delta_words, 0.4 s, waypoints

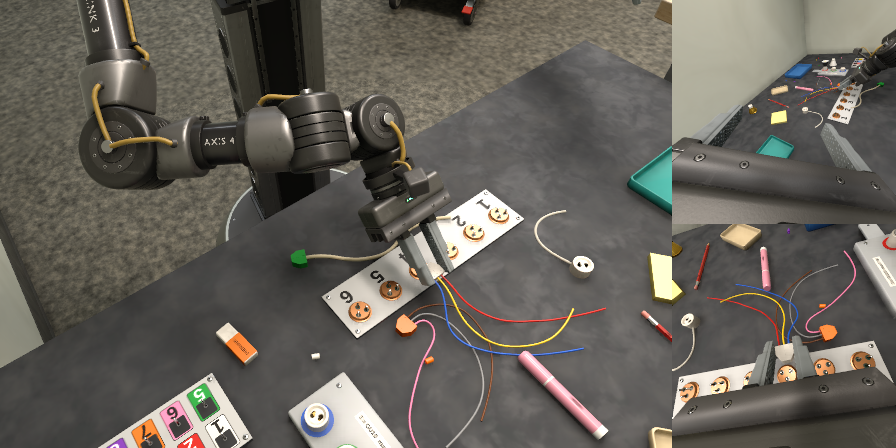R 116 576 387, 43 71 -57, -80 0 -60, 24. L 472 350 702, -23 29 -93, -84 43 34, 110. Base. Camera 625, -2 78 63, 100 3 0

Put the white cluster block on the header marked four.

R left 6 down 4 away 23 tipnear 6 cw 1 tipright 4 close 24 L right 0 B500500500
